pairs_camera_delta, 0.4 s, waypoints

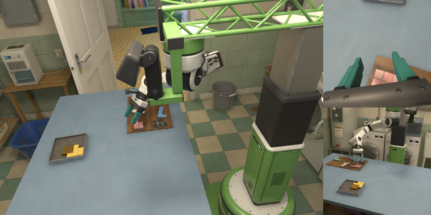R -168 58 1247, -48 86 19, -56 -46 69, 64. Base. Camera 1693, -7 -81 -59

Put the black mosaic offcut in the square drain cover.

position x=+146 y=-8 z=+33 rotation rx=+1.6 ry=+20.9 rz=+15.3 | base forward=+0 left=+0 turn_left=+0.0
